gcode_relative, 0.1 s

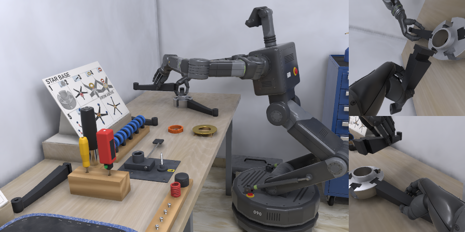R 611 104 26, -29 35 -89, 72 69 4, 27, tips 17 27 124, 21 70 125, 4 68 125, -12 66 121, -28 65 109. L 615 343 131, 49 28 -83, -49 87 1, 27, tips 18 -26 124, 21 -70 125, 4 -67 125, -12 -64 121, -27 -64 109. Base. Camera -627 1805 591, 58 -75 -32, -80 -60 -4

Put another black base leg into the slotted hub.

T1 G91 G1 X0.0 Y0.0 Z0.0 A0.0 B0.0 C0.0 S13.9
T1 M100 (thumb) 0.1 -9.1 2.0
T1 M100 (index) 0.1 5.0 1.0
T1 M100 (middle) 0.0 4.0 1.0
T1 M100 (ring) 0.0 2.0 0.0
T1 M100 (little) 0.0 1.0 0.0
T2 G91 G1 X6.9 Y-9.3 Z-0.3 A0.0 B0.1 C-2.7 S12.7
